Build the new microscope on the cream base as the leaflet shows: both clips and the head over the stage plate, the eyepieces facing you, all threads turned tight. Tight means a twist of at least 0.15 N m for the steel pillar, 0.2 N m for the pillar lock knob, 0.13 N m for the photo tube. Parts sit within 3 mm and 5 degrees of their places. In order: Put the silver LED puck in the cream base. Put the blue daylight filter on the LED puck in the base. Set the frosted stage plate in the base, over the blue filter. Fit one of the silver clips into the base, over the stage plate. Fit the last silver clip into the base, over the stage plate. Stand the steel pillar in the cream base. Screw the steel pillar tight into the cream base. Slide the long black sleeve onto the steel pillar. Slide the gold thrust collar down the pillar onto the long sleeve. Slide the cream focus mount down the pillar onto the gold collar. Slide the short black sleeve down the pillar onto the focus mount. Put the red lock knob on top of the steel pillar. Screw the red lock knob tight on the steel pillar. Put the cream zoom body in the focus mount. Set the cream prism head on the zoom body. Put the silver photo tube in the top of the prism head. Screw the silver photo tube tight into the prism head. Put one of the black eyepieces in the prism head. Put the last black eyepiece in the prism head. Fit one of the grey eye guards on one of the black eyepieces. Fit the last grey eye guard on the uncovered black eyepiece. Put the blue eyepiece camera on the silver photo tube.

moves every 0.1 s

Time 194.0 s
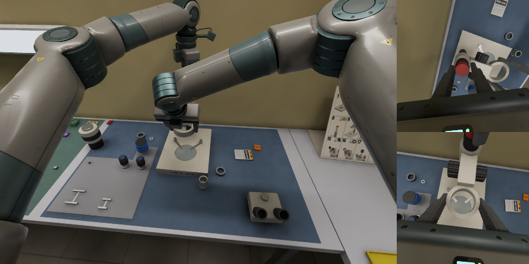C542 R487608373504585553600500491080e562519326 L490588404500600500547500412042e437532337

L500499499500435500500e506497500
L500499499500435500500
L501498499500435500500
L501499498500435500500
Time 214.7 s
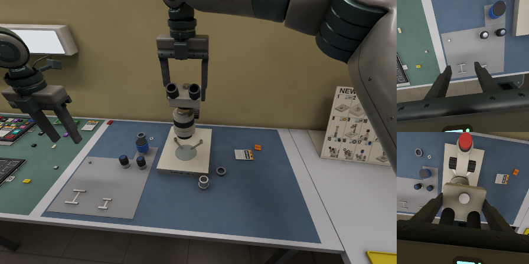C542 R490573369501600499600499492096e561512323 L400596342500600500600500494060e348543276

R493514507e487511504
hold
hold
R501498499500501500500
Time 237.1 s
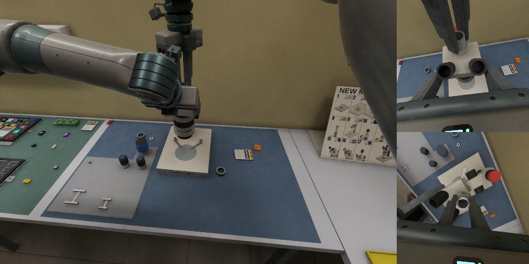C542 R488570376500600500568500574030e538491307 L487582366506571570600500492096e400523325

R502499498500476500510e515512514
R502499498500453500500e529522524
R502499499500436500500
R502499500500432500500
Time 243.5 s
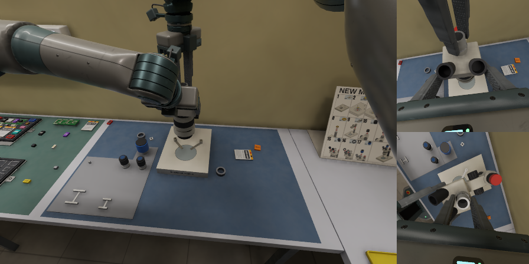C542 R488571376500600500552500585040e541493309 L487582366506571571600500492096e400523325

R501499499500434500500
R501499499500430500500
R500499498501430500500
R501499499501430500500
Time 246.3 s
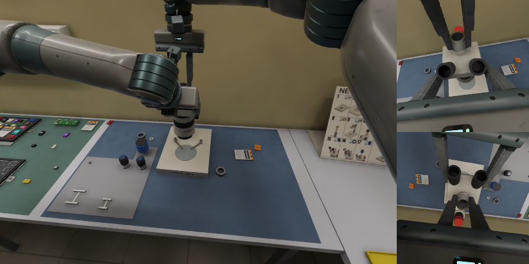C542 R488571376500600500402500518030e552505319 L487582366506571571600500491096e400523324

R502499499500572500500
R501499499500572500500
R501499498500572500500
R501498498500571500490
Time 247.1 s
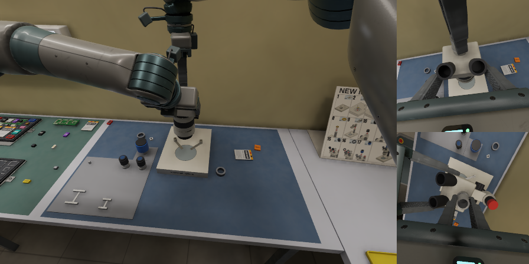C542 R488571376500600500485500599031e547498314 L487582366507571570600500491096e399523324

hold
hold
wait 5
R501498499500502500515 L500499499500499500522
hold
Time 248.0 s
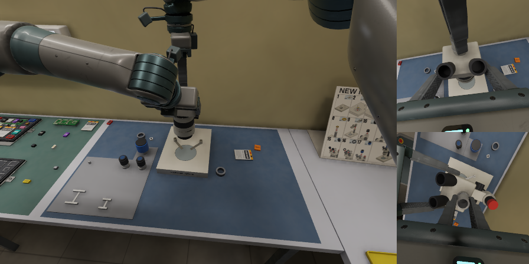C542 R488571376500600500485500599032e547498314 L487582366506571570600500491113e399523324

hold
R501499498
R501494498500499500500 L501495495
R501478498500498500500e499502500 L500484484
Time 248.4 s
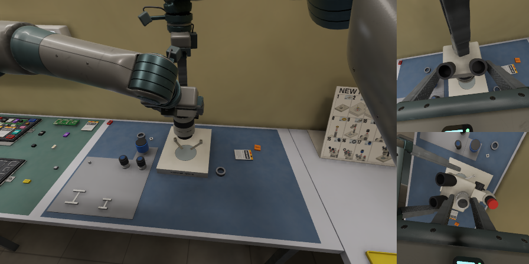C542 R488570376500600500486500599046e547498314 L487582366506571570600500492118e399523324

R506464496500493500500e503498498 L498470470500499500500
R519460488501481500500 L496458456498498501500
R535467480500466500500 L492455450496497501500
R550481473500453500500 L484464453493495501500e492467479
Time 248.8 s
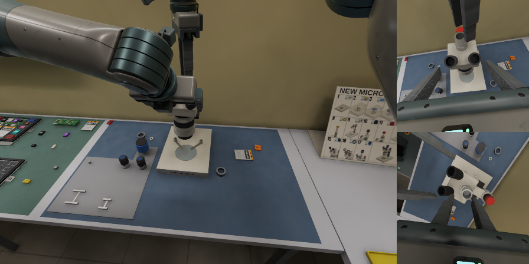C542 R493559373500600500466500594046e554493312 L486570353505572569600500493118e400512320

R558495469500444500500 L474483462489493501500
R558505468500440500500 L461510479485490501500
R555510469499438500514 L453534493482488500500
R551513471499438500500 L450551505479486499500
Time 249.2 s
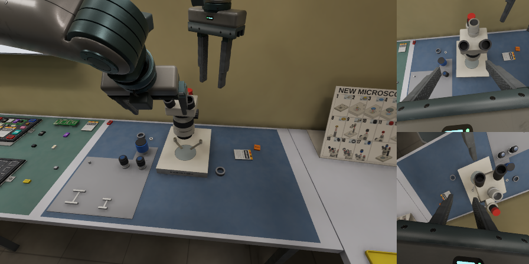C542 R513558364500600501414499550060e579491310 L474570345498582558600500504118e391511315

R549514473499438500500e563518495 L452559512477485498500
R548514473500439500500 L457562515477484498500
R547515473500439500500 L461563516477483497460
R546515474500438500500 L464564517478484496460e478542497
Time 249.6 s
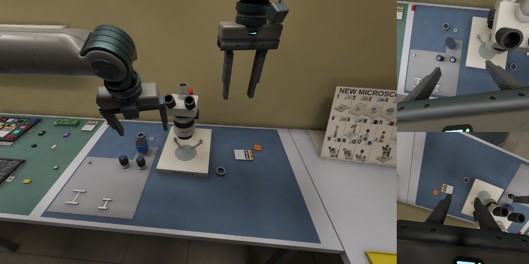C542 R530564355499600501403500478060e602498307 L458592349493595532597500523118e379528313

R545516475499438499500 L467564518479484494460
R545516475499438499500e546529490 L469565519481486494462
R544517475499439499500e545530487 L474563517484488494500
R544518475500439500500e544531485 L482558512489491495500
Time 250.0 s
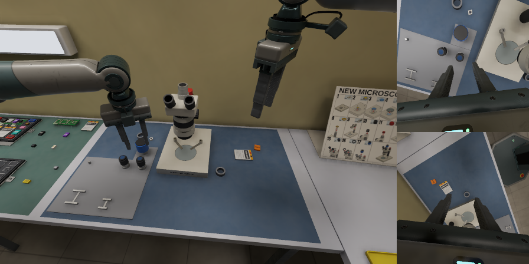C542 R546570347500600500444500417060e620508303 L447615355497600506592500539050e373542312

R544519475500438500500e543533483 L490546506493494497500
R545519475500438500500e542533481 L496527502
R546519474500438499500e541534478
R547521474500438499500e540533474
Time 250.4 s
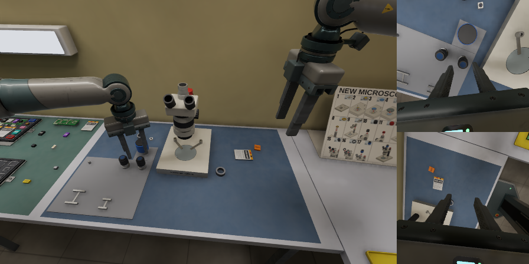C542 R562577339499600501516501401060e636519296 L444627357500600500590500544050e372548312

R548522473500438499500e539534470
R550524472499438499500e539533465
R551526471499439499500
R551528471499443499500
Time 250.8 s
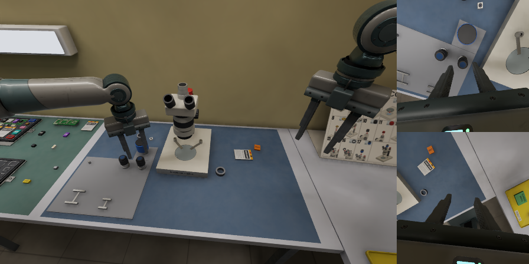C542 R579585330499600500579501439060e650531284 L444627357500600500590500544050e372548312

R549528472500449500500
R540525477500459500500
R529520483500471500500
R516512490500484499500
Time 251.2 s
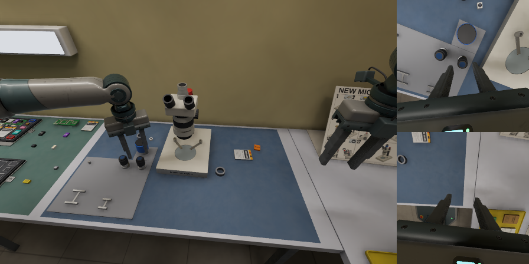C542 R594595322499600500599501488060e660541270 L444627357500600500590500544050e372548312

hold
hold
hold
hold
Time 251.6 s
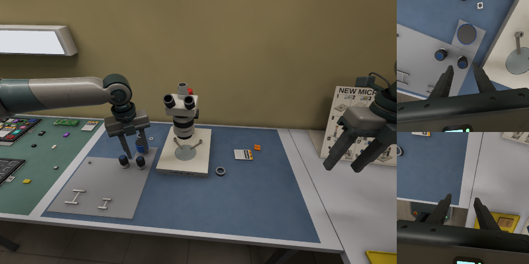C542 R596596321500600500600500493060e662543268 L444627357500600500590500544050e372548312

R499499499500500500500
hold
R498499500 L499500499
R498500500
hold
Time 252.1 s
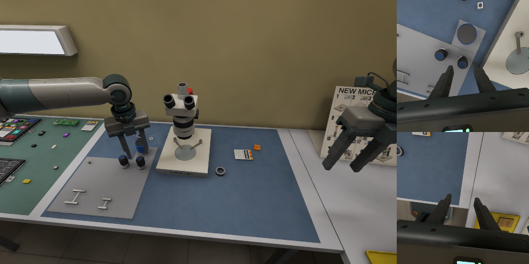C542 R596596322500600500600500493060e661542269 L444627357500600500590500544050e372548312

L499499499
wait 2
L500501499
L500513500
L499526500
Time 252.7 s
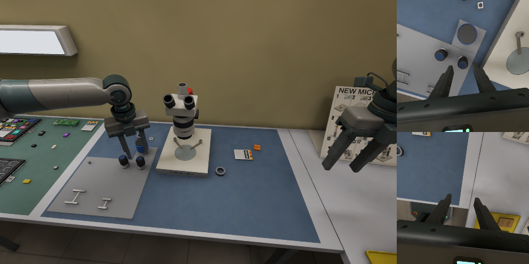C542 R596596322500600500600500493060e661543269 L443628357500600500590500544050e372549312

L499534500
L499532499
L499521499
L499510498
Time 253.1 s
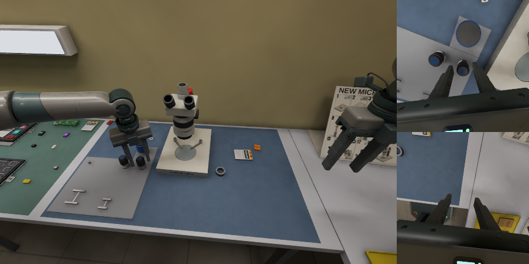C542 R596596322500600500600500493060e661543269 L443639357499600500590501544050e373555313

L500502499
hold
hold
L500499499500499499460
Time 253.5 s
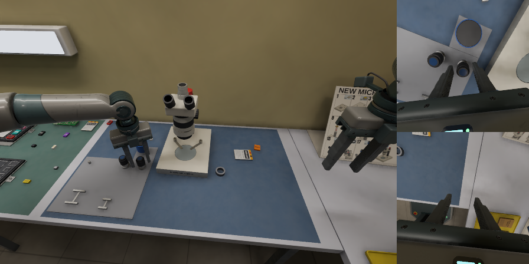C542 R596596322500600500600500493060e661543269 L443640357500600500590500544050e373555313

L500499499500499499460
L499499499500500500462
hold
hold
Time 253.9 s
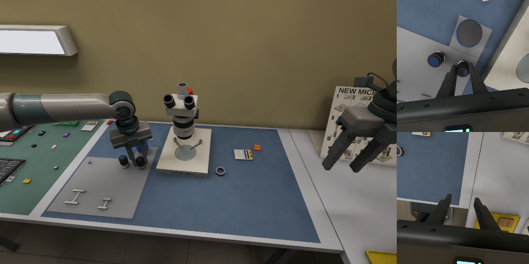C542 R596596322500600500600500493060e661543269 L443640357500600500590500544030e373555313

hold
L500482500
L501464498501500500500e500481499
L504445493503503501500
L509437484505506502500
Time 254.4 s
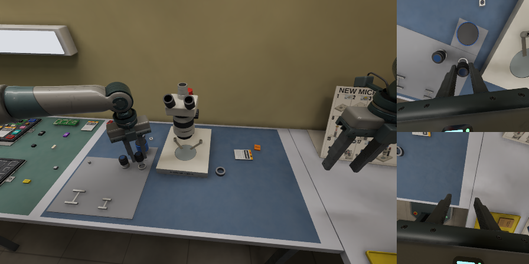C542 R596596321500600500600500493060e661542269 L444630357499600501590500544031e372550312

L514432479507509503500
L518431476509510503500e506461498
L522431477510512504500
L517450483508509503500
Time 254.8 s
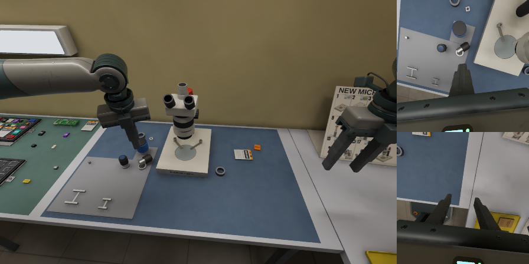C542 R596596322500600500600500493060e661543269 L450606350496599512594499533000e373537311

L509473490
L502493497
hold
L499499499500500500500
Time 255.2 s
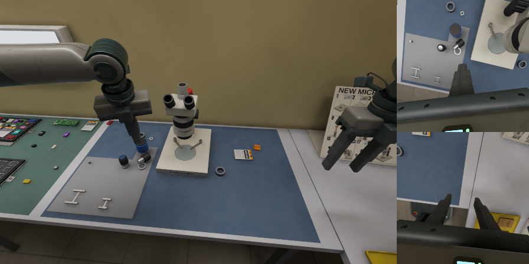C542 R596596322500600500600500493060e661543269 L452600348495599516596500529000e374533311

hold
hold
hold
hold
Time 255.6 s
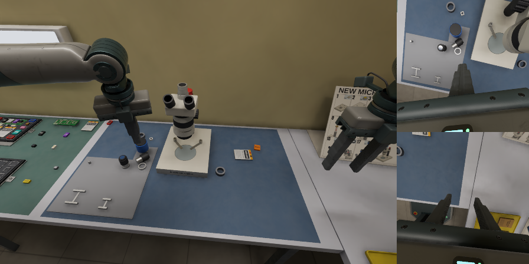C542 R596596322500600500600500493060e661543269 L452600348495599516596500529000e374533311

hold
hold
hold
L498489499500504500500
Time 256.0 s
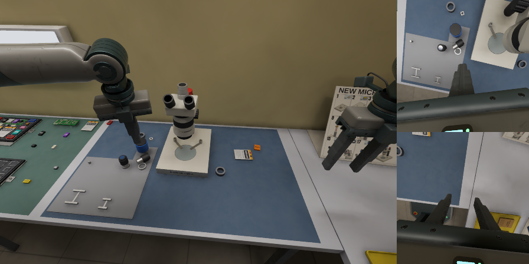C542 R596596322500600500600500493060e661543269 L452600348495599516596500529000e374533311

L496483501499508500500
L491494508497518499500
L486516516496528499500
L481537522494539500500
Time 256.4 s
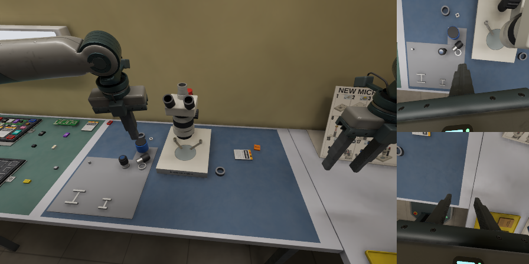C542 R595596322499600500600501493060e661543269 L450598350499599514599500510000e371534309

L480548524493547501533e491531499
L480554523493552502500e497530503
L481558522494554503500e504530508
L484556517495548504500e507527510
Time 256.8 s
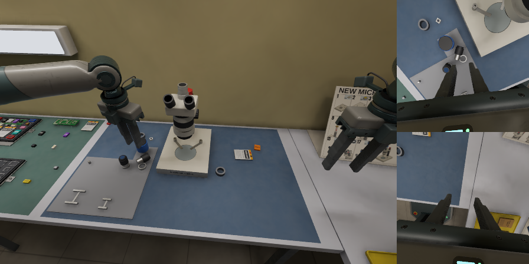C542 R596596322500600500600500493060e661543269 L443617358503600504588500453033e369545309

L488550512497538504500
L493534507498524503500
L497517503500512501500
hold
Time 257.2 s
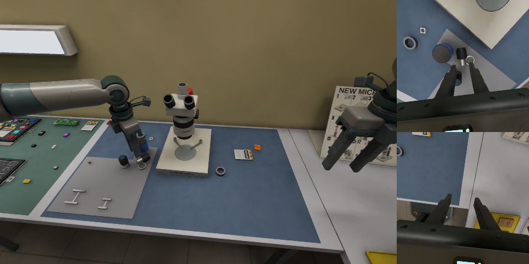C542 R596596322500600500600500493060e661543269 L439631362500600499566499425033e371552312

hold
hold
L500509499
L500519499
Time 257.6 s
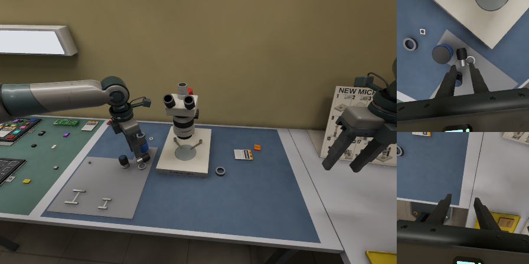C542 R596596322500600500600500493060e661543269 L440631362500600500566500424033e371552312

L500528498
L500528499
L500524499
L500519499
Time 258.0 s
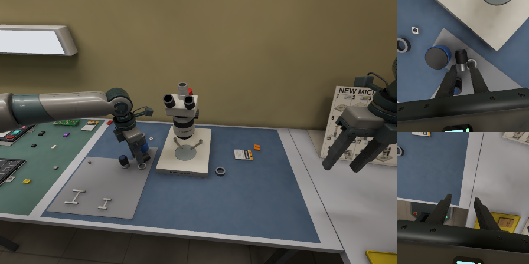C542 R596596322500600500600500493060e661543269 L440641362500600500566500425033e372557312

L500511499
hold
hold
hold
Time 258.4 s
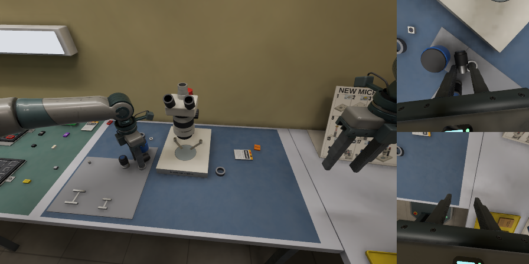C542 R596596322500600500600500493060e661543269 L440644362500600500566500425033e372559312

L499499499500500500467
hold
hold
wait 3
R483499500500500503500 L500481499
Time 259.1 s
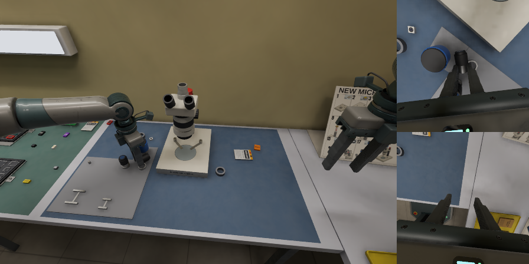C542 R596596322500600500600500493060e661543269 L439644362500600500566500425021e372559312

R464498501501500507490 L501463499500501500500e499481499
R442497502501500512500 L507446496503504497500e495474495
R428497503502500517500 L516444490505509494500
R420497503502500521500 L533449480508515488500
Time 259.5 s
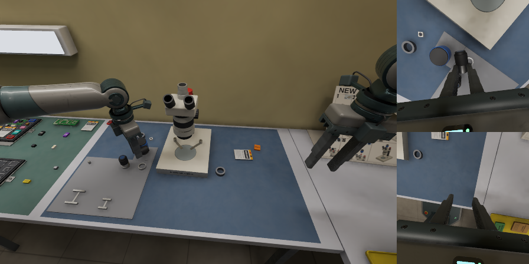C542 R579596322488599501599512493050e658542276 L442629360503600503562501422021e370551310

R417496504502500523500e486505527 L549458470510520482500
R417496503502500525500 L562469461511525477500
R417496504502500525500 L568475457511527474500e485509486
R417497504503500526500 L571481453509529471500e489515489
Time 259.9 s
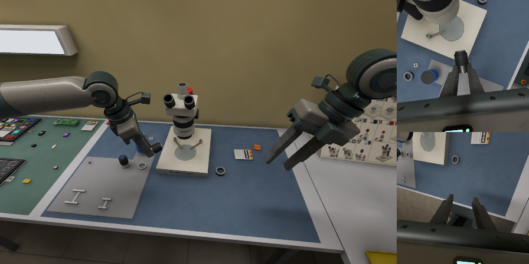C542 R550595323461592502592539494050e653544286 L461617350528595512539500408021e365551306

R418498505503500525500 L572484452507529470500
R420500504502500523500e480522531 L570487451504527471500
R424502504502500521500e475521533 L567489453502524474500
R436506503502500517500 L557492459500519479500
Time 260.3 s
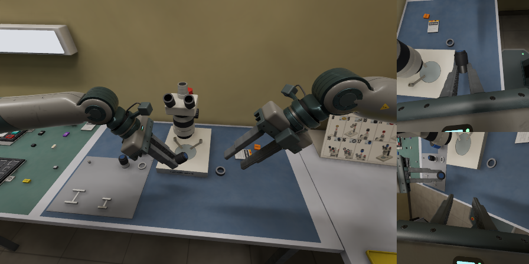C542 R522595324438578504578562495050e645551296 L486611334560580504507500400021e365557305

R450508502502500512500 L545495467500514485500
R471506501501500507500 L527497479500508491500
R486503499 L513498489
hold
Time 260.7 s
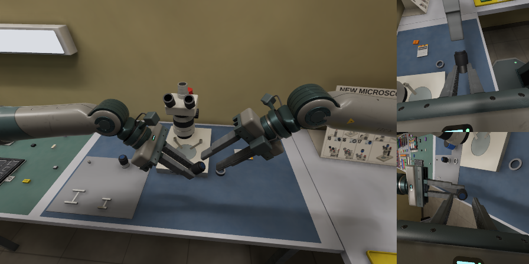C542 R509597325430571504571570495050e639556303 L498610325570571496494500400021e368562308

hold
hold
hold
hold
R501499499 L501500499
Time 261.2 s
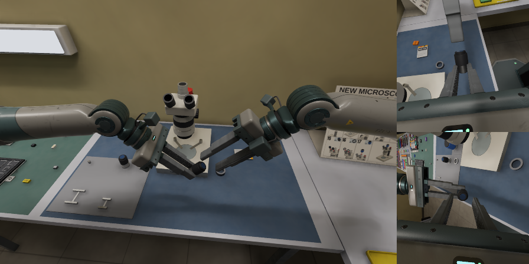C542 R509597325430571505571571495050e639556303 L498610325571571496494500400021e368562308

R502499499
hold
hold
hold
R493506500
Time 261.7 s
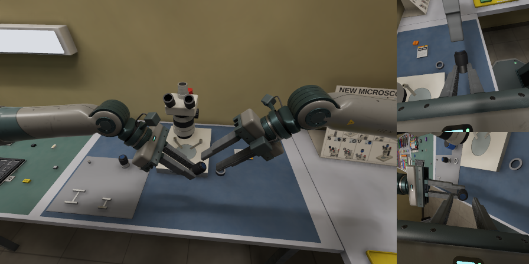C542 R510597325430571505571571495050e639556302 L498610325571571496494500400021e368562308

R486513501
R481518501
R481519501
R483516500
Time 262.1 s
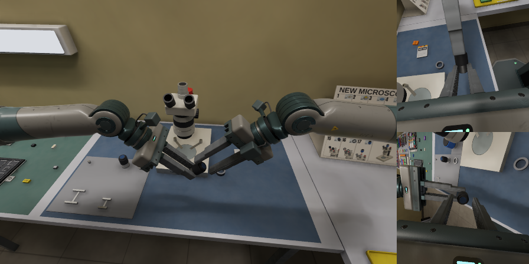C542 R504603325430571504571570495050e635559307 L498610325571571496494500400021e368562308

R487513500
R492507500
hold
R499500499
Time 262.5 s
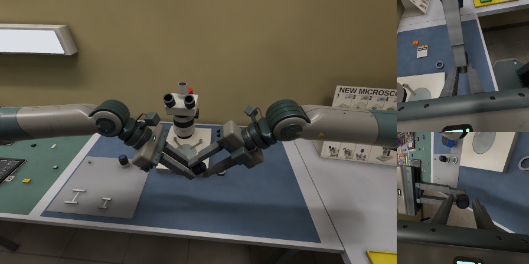C542 R501606325430571504571570495050e632562309 L498610325571571496494500400021e368562308

hold
R500499499500500501460
R500499499500500501460
R500499499500500500460
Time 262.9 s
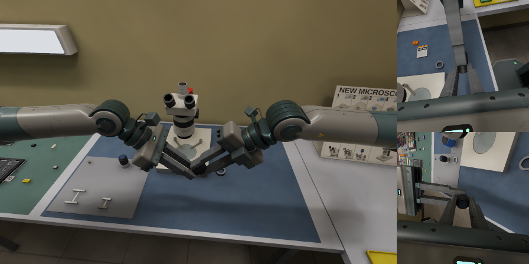C542 R500606325429570504570571495030e632562309 L498610325570571496494500400021e368562308

hold
R500499499
hold
hold
L501500499500500500529
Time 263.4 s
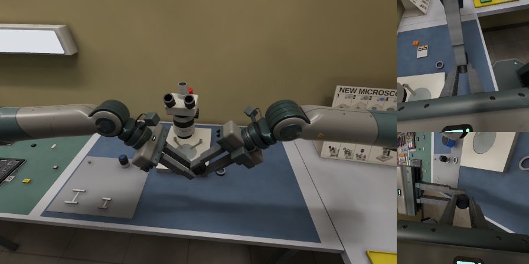C542 R500606325429571504571571495030e632562309 L498610325571571496494500400021e368562308

hold
hold
L500499499
L491495502500497502500
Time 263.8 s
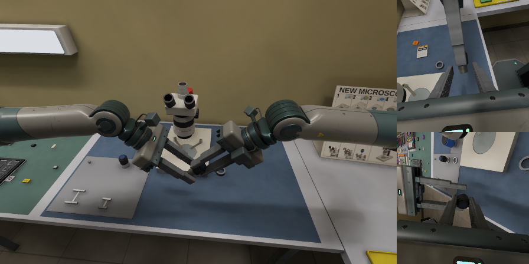C542 R500606325430571504571571495030e632562309 L498611325571570496494500400050e368563308

L475488508500491505500
R501491501502501498500 L454487518499480510500
R501477505505502494500 L435494530498467517500
R500459511509504487500e479448516 L424505538495456522500e480474477
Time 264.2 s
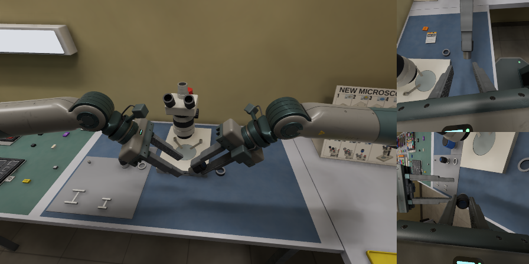C542 R501604326431572507572569496030e631559310 L485608331562578508515499401050e361557301

R496444518513506480500e462423523 L418514543491448525500
R494435524515508474500e443404524 L418520543486444525500
R492432528517509469500e428396519 L418524541482442524500
R491431530517510467500e418396509 L420526538479443521500
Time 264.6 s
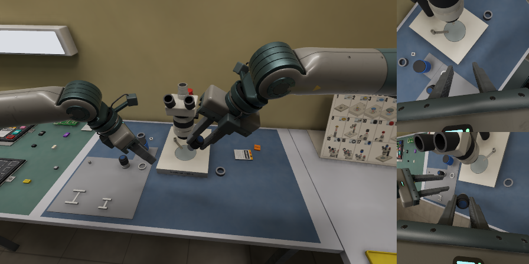C542 R499584334455586525588547499030e614530317 L456614345526594524572498430050e360551298

R490430531517510466500 L422528536477445517500
R490435532515510469500 L431529531478452512500
R490443533513508473500 L445529525482463508500
R492463532509506480500 L463524517488476505500
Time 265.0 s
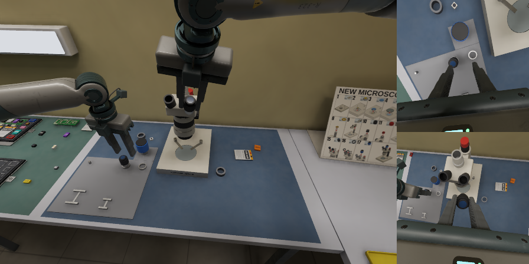C542 R495561346492589545599511494030e585500315 L432625356502600505599499483050e363552302

R497487528506504488500 L482514509494488503500
R501504520504502494500
hold
hold
